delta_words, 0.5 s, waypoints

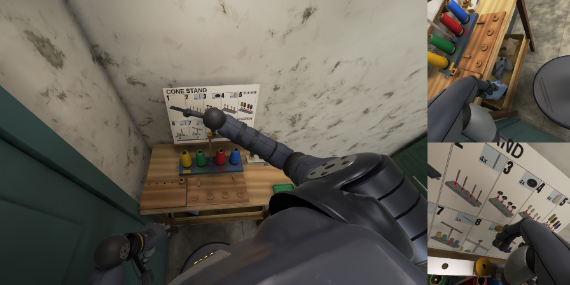R 4 545 496, -6 99 9, 28 -7 96, 29, tips 10 27 124, 24 71 125, 7 71 126, -10 40 66, -21 39 60. L -199 682 55, -14 96 -24, -58 -28 -77, 96, tips 15 12 123, 21 -106 124, 4 -106 125, -13 -107 122, -28 -104 102. Base. Head -33 52. Camera 823, 0 79 61, 100 0 0

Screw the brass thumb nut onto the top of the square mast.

R left 20 down 1 near 11 tipaway 0 open 9t505492501i500500500m500500500r500500500l500500500 L left 1 B500500500 E501500
